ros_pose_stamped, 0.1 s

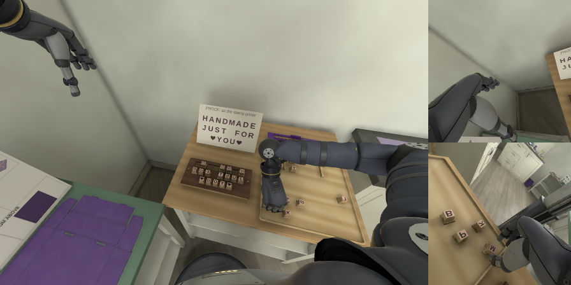R 294 -269 56, 1 0 -100, -100 2 -1, 18, tips 15 24 125, 15 70 126, 7 43 74, -10 40 66, -21 39 59. L 537 203 474, 0 0 -100, -100 0 0, 96, tips 15 12 123, 21 -106 124, 4 -106 125, -13 -107 122, -28 -104 102. Base. Camera 126 -16 666, 63 -13 -77, -21 -98 0
right_pose: {position: {x: 0.2942, y: -0.2686, z: 0.0559}, orientation: {x: -0.701, y: 0.713, z: -0.002, w: 0.002}}
right_gripper: {position: 0.0177}
right_thumb: {thumb_x: 0.0153, thumb_y: 0.0239, thumb_z: 0.1246}
right_index: {index_x: 0.0151, index_y: 0.0699, index_z: 0.1258}
right_middle: {middle_x: 0.0067, middle_y: 0.0434, middle_z: 0.0738}
right_ring: {ring_x: -0.0099, ring_y: 0.0400, ring_z: 0.0657}
right_little: {little_x: -0.0212, little_y: 0.0394, little_z: 0.0592}
left_pose: {position: {x: 0.5370, y: 0.2026, z: 0.4742}, orientation: {x: 0.707, y: -0.707, z: 0.000, w: 0.000}}
left_gripper: {position: 0.0960}
left_thumb: {thumb_x: 0.0151, thumb_y: 0.0120, thumb_z: 0.1231}
left_index: {index_x: 0.0211, index_y: -0.1057, index_z: 0.1242}
left_middle: {middle_x: 0.0040, middle_y: -0.1062, middle_z: 0.1253}
left_ring: {ring_x: -0.0125, ring_y: -0.1069, ring_z: 0.1215}
left_little: {little_x: -0.0281, little_y: -0.1044, little_z: 0.1022}
base: {forward: 0.0000, left: 0.0000, turn_left: 0.000}

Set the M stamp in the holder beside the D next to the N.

right_pose: {position: {x: 0.2941, y: -0.2697, z: 0.0518}, orientation: {x: -0.704, y: 0.710, z: -0.004, w: -0.001}}
right_gripper: {position: 0.0165}
right_thumb: {thumb_x: 0.0153, thumb_y: 0.0249, thumb_z: 0.1246}
right_index: {index_x: 0.0151, index_y: 0.0679, index_z: 0.1258}
right_middle: {middle_x: 0.0066, middle_y: 0.0437, middle_z: 0.0733}
right_ring: {ring_x: -0.0100, ring_y: 0.0399, ring_z: 0.0657}
right_little: {little_x: -0.0216, little_y: 0.0395, little_z: 0.0584}
left_pose: {position: {x: 0.5368, y: 0.2025, z: 0.4744}, orientation: {x: 0.707, y: -0.707, z: 0.000, w: 0.000}}
